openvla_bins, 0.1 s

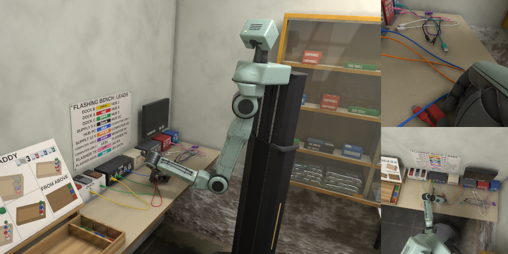R -195 307 1629, -39 73 56, 75 -10 65, 5, tips 22 39 129, 24 74 130, 8 52 90, -13 48 80. Base. Camera 817, 7 -95 -31

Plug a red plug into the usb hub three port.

131 128 129 128 128 128 12 128 128 128 128 128 128 128 128 128 128 128 128 128 128 128
